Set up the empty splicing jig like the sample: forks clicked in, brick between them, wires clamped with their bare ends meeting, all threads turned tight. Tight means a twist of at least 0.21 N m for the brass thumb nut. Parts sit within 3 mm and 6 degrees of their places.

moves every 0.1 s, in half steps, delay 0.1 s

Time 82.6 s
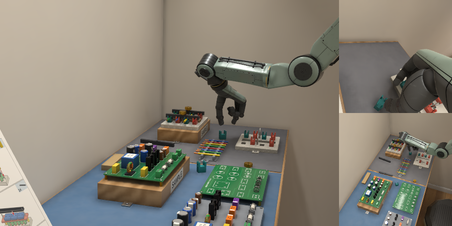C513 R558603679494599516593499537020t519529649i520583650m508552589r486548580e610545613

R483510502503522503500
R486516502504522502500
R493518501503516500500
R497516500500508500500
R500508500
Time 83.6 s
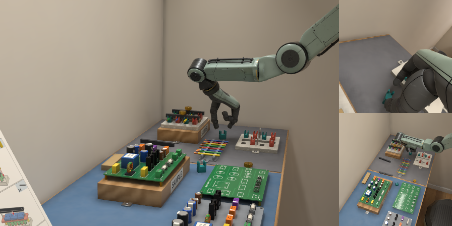C513 R555607679497598520598500518020t519529649i520583650m508552589r486548580e601536618

R500528500
R500532500
R500528500
R500516500
R500506500
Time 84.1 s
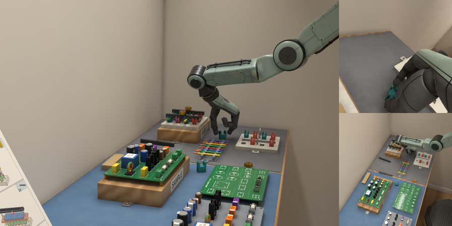C513 R555614679497598520598500518020t519529649i520583650m508552589r486548580e599533619

hold
hold
Rt500503500i500497500
Rt500506500i501494500
Ri501493500
Rt500505500i501493500
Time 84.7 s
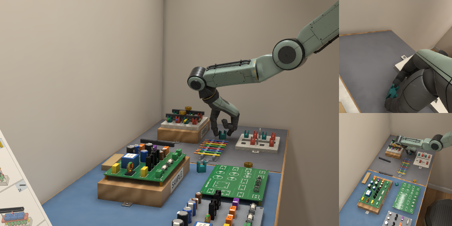C513 R555615679497598520598500518016t519531649i520581650m508552589r486548580e599533619

Rt500505500i501494500
Rt500503499i500495499
Rt501512496i502488496m500500498r500500498
Rt502520493i503480492m500500496r500500496
R500498500500498500500t502523492i503478492
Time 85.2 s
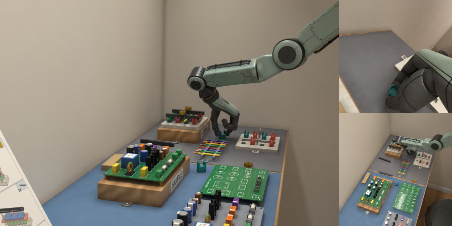C513 R555615679497598520598500518009t520536648i521575650m508552587r487549578e599533619

R500490500500496500500t502523493m500500496r500500496
R502482499500492500500m500500496r500500497
R503476495500482500500i504479492m500500496r500500497
R506470492500476500500m500500496r500501497
R511470485500472500500
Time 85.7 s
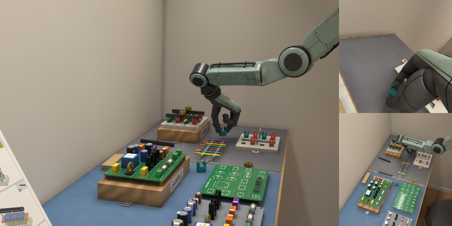C513 R555610678494598519595500530008t519536648i521574650m508552581r487549573e606541615

R516474478500468500500m500500496r500501497
R519482473503468500500
R521488469503468500500i503479493m500501497r500501497
R519494470500472500500
R514498477500478500500
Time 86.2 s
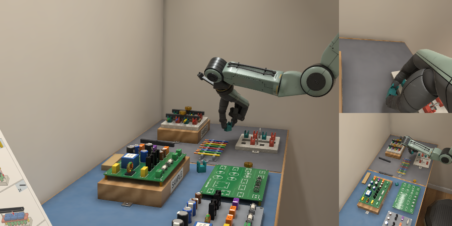C513 R559605672488598517584500555009t519536648i522574650m508553577r486550569e619552606

R514500480500480500500t503522493m500501499r500501499
R517502474500476500500
R522502468502470499500
R527500464502464499500
R527500464500464500500
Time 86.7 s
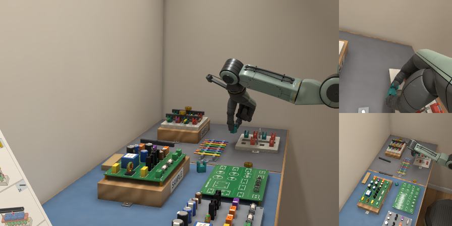C513 R565605663485598514565499576009t519536648i522575650m508554576r486551568e636561596

R522500468500468500500
R518500471500472500500
R514502480500480500500
R511504485500484500500
R511512482500480500500
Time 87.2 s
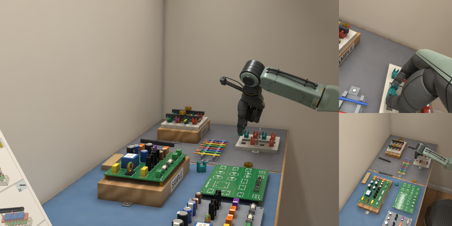C513 R570605656482598510546499589009t519536648i522575650m508554576r486551568e648564591

R511518482500478500500
R508518491500484500500t504522493
R503516497498490501500
R500510500
hold
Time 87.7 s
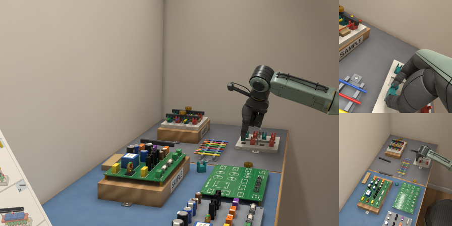C513 R571609653480598507532500595009t520536648i522575650m508554576r486551568e656565588

R500502500
hold
hold
R500506500500502497500
R499514498
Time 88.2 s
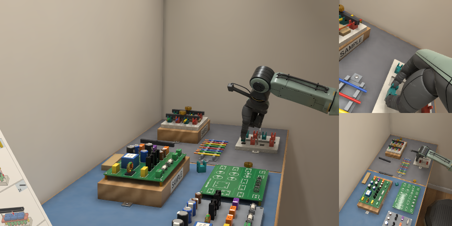C513 R571609653480598507532500595009t520536648i522575650m508554576r486551568e656565588

R500514500
R503508503500502500500
R501506502
R500506500
hold
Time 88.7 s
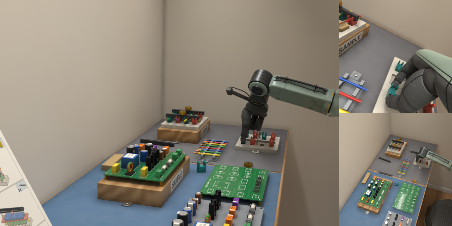C513 R572612653482598507534500594009t520536648i522575650m508554576r486551568e656565588

hold
hold
R500504500t505532488i504469487
R500510500t505536485i505466484
R500516500t506537485i505465484
R497522500
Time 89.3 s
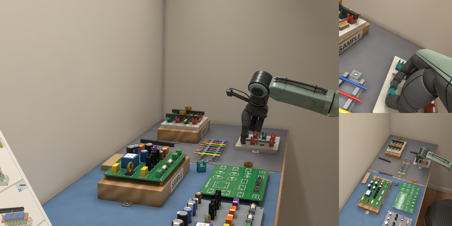C513 R572613653482598507534500594009t521536648i525574650m508554576r486551568e656565588

R500530500i505465484
R502536499t504537485
R502534499
hold
R500524500
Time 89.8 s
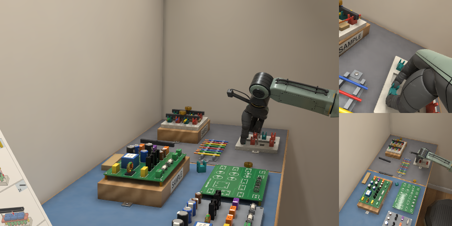C513 R571614653480598508534499594009t520537648i521574650m508554576r486551568e656565588

R502514499
R502508499
R502504499
R502502499
hold
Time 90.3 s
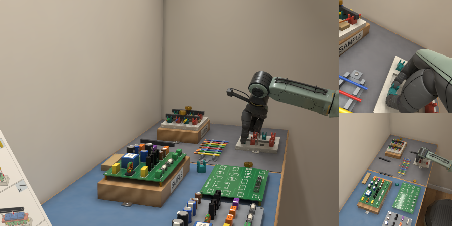C513 R571614654481598507534500594008t520537648i521574650m508554576r486551568e656565588

hold
Rt501519494i503481494
R502502499t500501500i500499500
R502500499t500499500i500501500
R502498499
R500486500t500500499i500500499
R500476500t500499500
R500482500t500495500i499504500m500500501r500500501
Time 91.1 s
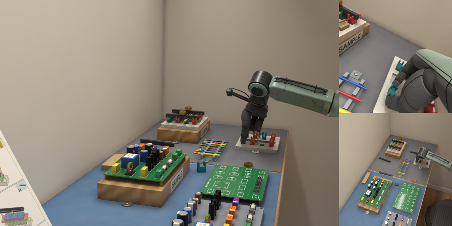C513 R571611653482598507534500594012t520534648i521576650m508554576r486551568e655565588

R500494500i499506500m500501504r500498505
Ri499505500m500500506r500499506
Rt500499500m500499505r500499506
R500498500t500503500i500498500m499498510r500499508
R499488498500498500500t500504500
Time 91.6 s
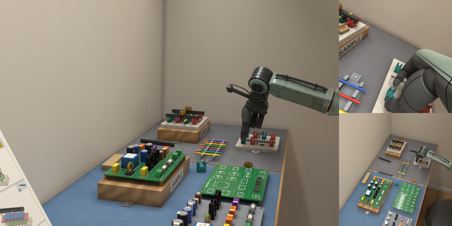C513 R572610653482598507534500594019t520530649i520582650m508554581r486550573e655565588

R497476497499496498500t501515497i502487497m500500504r500499502
R490468485500494497500t499502500i500498500m500500502r500500501
R482468473500490497500t500505499i501495499
R480480467499490496500t501514496i502487496m500500498r500500498
R477492464497492497500t500499500i500501500m500500501r500500501
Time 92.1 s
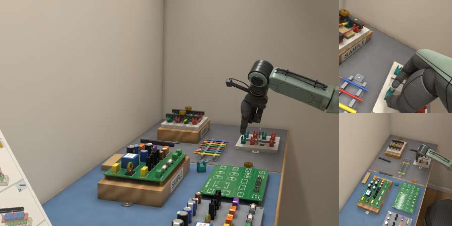C513 R569603649483598506528499596007t520538648i521575649m508552589r487549579e654565588

R471498454497490497500t499494502i499506502
R463500442499486496500
R453500427499484496500
R445500415498482494500t500498500
R443500409498480494500
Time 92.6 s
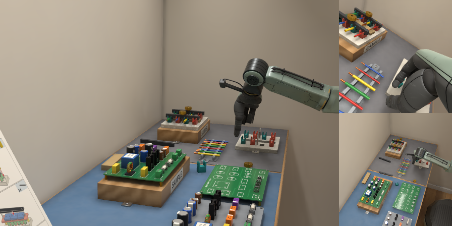C513 R560602635486599504518499598011t519535649i521577650m508552590r487549580e650564587

R443500409498478494500
R443500409498478494500
R442500412498480494500
R442500412499480493500
R443500409499480493500
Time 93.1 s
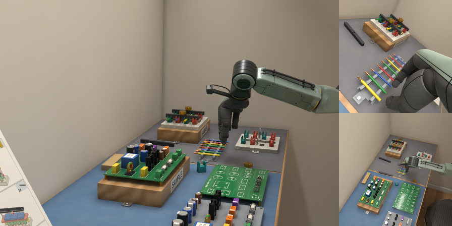C513 R543603608493600501497499600011t519535649i521578650m508552590r487549580e635561582

R444500411498480494500
R448498418498482494500
R459498438499486496500
R472500455500488497500
R480510467499490498500
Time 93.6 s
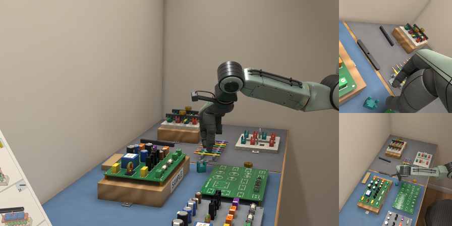C513 R530602586499600501480499598011t519534649i521578650m508552590r487549580e624556575

R483516475499492498500
R491522487
R496522495
R499514498498498501500
hold
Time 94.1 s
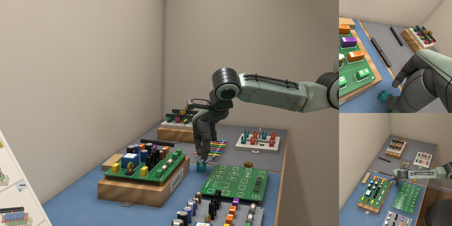C513 R527607582500600500476500597011t519534649i521578650m508552590r487549580e622555573

R501498502500500500500
hold
R500504500
R500520500
R500536500
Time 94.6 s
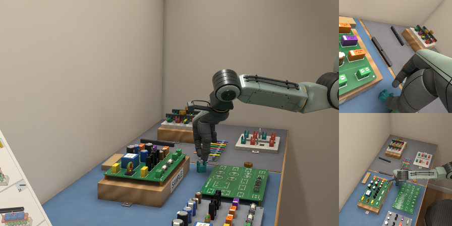C513 R527608582500600500475500597011t519534649i521578650m508552590r487549580e622555574

R500542500
R500538500
R500522500
hold
hold
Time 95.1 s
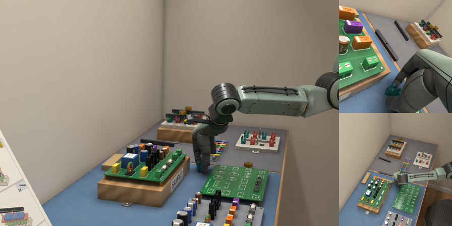C513 R527617582500600500475500597011t519534649i521578650m508552590r487549580e622555574

Rt500502500i500498500
Rt500505500i500495500
hold
Rt500505500i500495500
Rt500504500i501495500
Rt500504500i501494500
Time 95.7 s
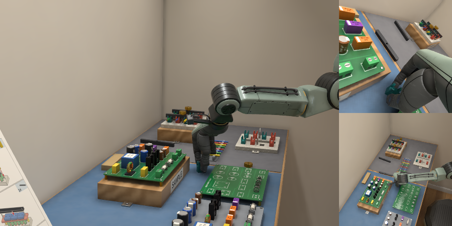C513 R527617582500600500475500597004t519540649i521572651m508552590r487549580e622555574

Rt501504499i501495499m500500499r500500499
Rt501509497i501491496m500500496r500500496
R500500500500498500500t501514495i502487494
R500490500500496500500i502487495m500500496r500500496
R503478503500492500500t501514496i502486496m500500496r500500497
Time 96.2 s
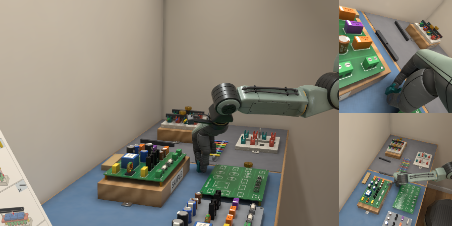C513 R527616582500600500474500597002t519541648i521571650m508552586r487549576e623556574

R509468513500486500500t502514496m500500496r500500497
R517464522500480500500m500500496r500500497
R522472529500478500500m500500496r500501497
R526488533500480500500
R526498533500480500500m500500496r500501497
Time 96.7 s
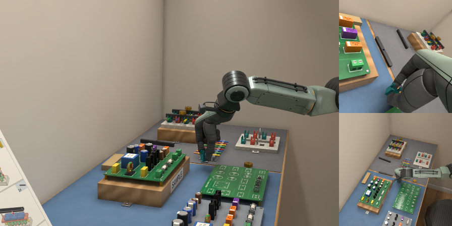C513 R532609588500600500457500590002t519541648i521570650m508553580r487550571e633560578

R526500536500480500500
R533500548500474500500m500501497r500501497
R545500559500468500500
R551500565500464500500
R549500566500464500500
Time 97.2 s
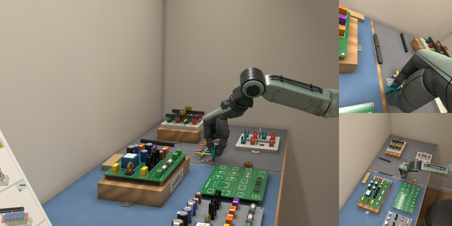C513 R541609600501600500437501578002t519541648i521570650m508554576r486551568e646564583

R549500566501464502500
R549500566501462502500
R549502563500464500500
R545500559500468500500
R535500546501474502500
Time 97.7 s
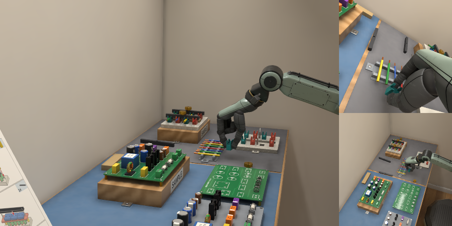C513 R555609620500600499413500549002t519541648i521570650m508554576r486551568e665566584

R523502533503482500500
R519510525502484499500
R517516522502484499500
R510518515500488500500
R505518506500492500500
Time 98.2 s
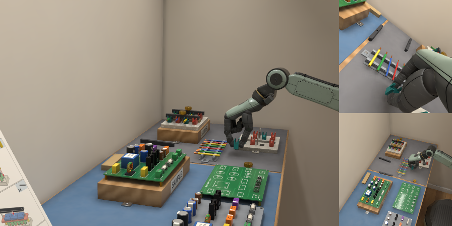C513 R560611626500600500406500535002t519541648i521570650m508554576r486551568e667566583

R501512502
R500506500
hold
hold
hold
R501514502500504503500
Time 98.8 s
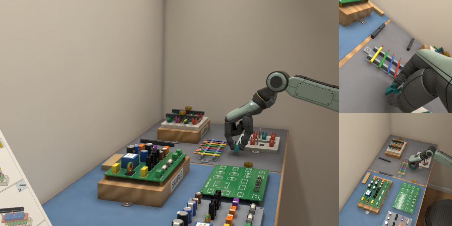C513 R561613627500600500406500533002t519541648i521570650m508554576r486551568e667566583

R501526502500506503500
R502518499500504503500
R502504499
hold
hold
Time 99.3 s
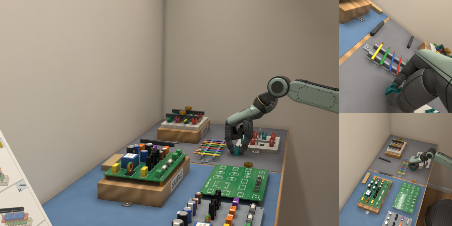C513 R561617627498600500407498536002t519541648i521570650m508554576r486551568e669566582

R498502501t502510497i502490497r500501500
Rt501504499i501496499r500501500
R500500500t500499500i500501500r500499500
Rr500499500
R500498500t500499500
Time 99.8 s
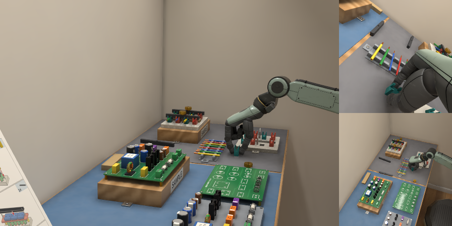C513 R561617627498600500407498536004t519540649i522572651m508554576r487551568e669566583

R500494500t500499500i500501500
R500484500t500497500i499503500
R500474500t500493500i499508500m500500502r500499503
R500472500t500490500i498510499m500497505r500499506
R500478500500502500500t500493500m500499508r500499506
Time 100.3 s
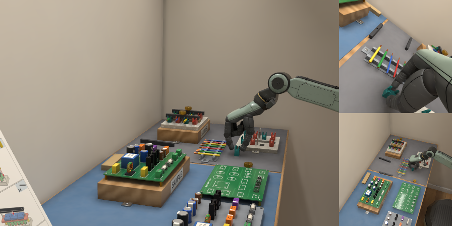C513 R561612627498600500407498536014t519533649i520579650m508553578r487550570e669566583

R500484500500516500500m500500505r500499507
R500490500499530498500m500500503r500499506
R499492498499534498500m500500503r500499505
R499492498502536499500
R500492500502536499500m500500503
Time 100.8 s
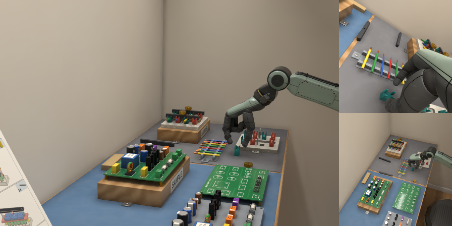C513 R561609627498600500419499558019t519529649i520583650m508552585r487548579e669566583

R500490500500536500500m500500503
R500492500500536500500
R499492498500536500500m499501503
R499492498499536498500
R500492500499536498500
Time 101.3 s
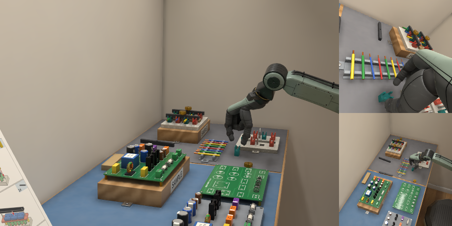C513 R561607627498600501441498581020t519529649i520584650m508552589r487548579e666566584

R498492501500536497500
R498492501500536497500
R500492500500536500500
R499492498500536500500
R499492498499534498500
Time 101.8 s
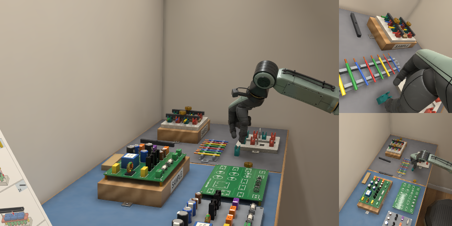C513 R561605627499600501473499596020t519529649i520584650m508552589r487548579e658565585

R500492500499530498500
R500496500499522498500
R500500500499514498500
R500502500502516499500
R500504500502522499500
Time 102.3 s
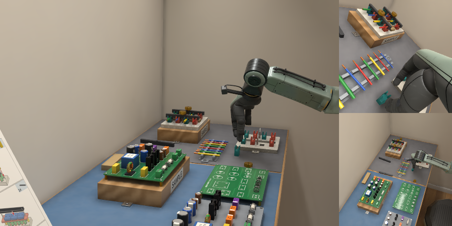C513 R561604627500600501498499600020t519529649i520584650m508552589r487548579e650564586

R500506500499528498500
R500506500497534500500
R500506500500534500500
R500508500500528500500
R500510500500520500500
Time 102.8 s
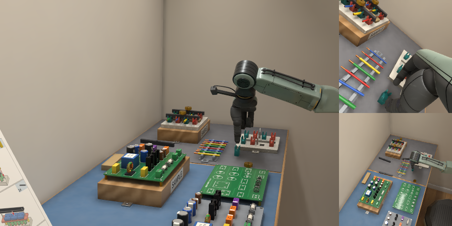C513 R561606627500600500527500596020t519529649i520584650m508552589r487548579e642563587

R498512501500512500500
R500508500
hold
hold
hold
R500516500499504498500
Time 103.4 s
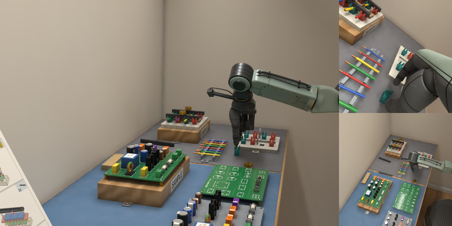C513 R561607627500600500532500595020t519529649i520584650m508552589r487548579e640562587

R503530500499506498500
R501534502500504500500
R500530500
R502518499
hold
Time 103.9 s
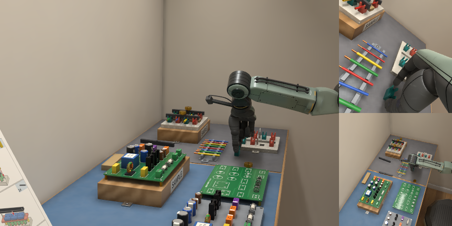C513 R561614627500600500535500594020t519529649i520584650m508552589r487548579e640562587

R500500500
hold
Rt501502500
Rt501505500i501496500
Ri500496500
Rt500504500
Rt500504500i500496500
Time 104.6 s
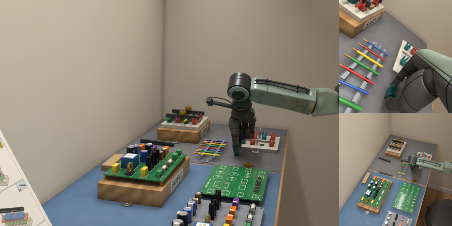C513 R561615627500600500535500594014t520534649i520581650m508552589r487548579e640562587

hold
Rt500503500i501496500
Rt500499500i500501500
Rt500507498i501493498m500500499r500500499
Rt501516495i502485495m500500496r500500497
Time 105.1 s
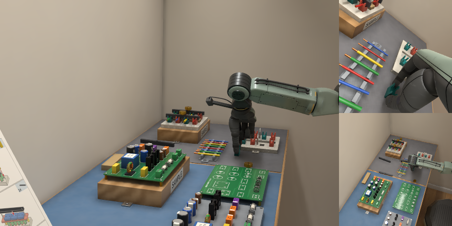C513 R561615627500600500535500594010t520536648i521578650m508552589r487548579e640562587

R500498500t502522493i503478493r500500496
R500486500m500500496
R503470503m500500496r500500497
R511450509i503481494r500500497
R521438519500498500500m500500496r500500497
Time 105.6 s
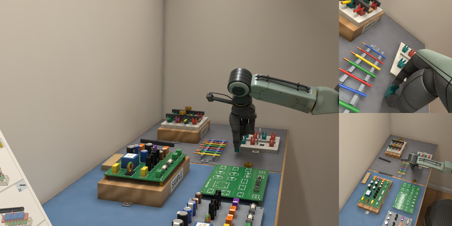C513 R562610627500600500534500594007t520538648i521576649m508553584r487548575e640562587

R539444533m500500496r500501497
R552458542r500501497
R549476542m500500497r500501497
R541492536502498499500m500500497r500501497
R539498533
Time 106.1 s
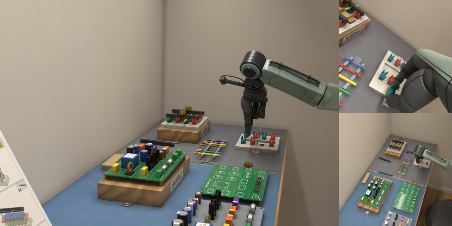C513 R573598637499600499533501594007t520538648i521576649m508553579r487549570e647564588

R537500531m500501498r500502498
R535500528
R529502525500500500500
R531508526
R532516528
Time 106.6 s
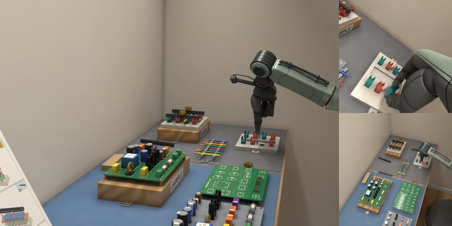C513 R583599646500600499533501595008t520538648i521576649m508554576r487551567e656565588

R527526522502498499500
R516536512
R507536505
R501532502
R500520500
